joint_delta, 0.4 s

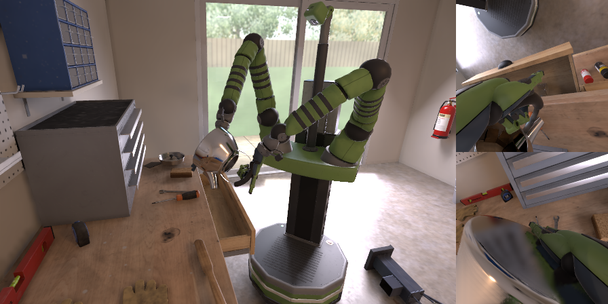R joints -48 16 -54 132 -25 2 99, 578 -218 175, 37 62 -69, 46 -77 -45, 31, tips 63 122 85, 27 162 112, 4 174 119. L joints -9 43 24 110 140 -10 32, 621 -142 144, 70 -64 -31, 50 13 85, 0, tips 79 -110 91, 22 -38 68, 4 -40 62. Torso joints 510. Camera 1409 325 584, -80 -49 -35, -53 85 1

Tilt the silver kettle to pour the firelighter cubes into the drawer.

R311718325510492466510501t500499500i500500500m500499500 L444559386571511810590500t495498501i500499496m500498495
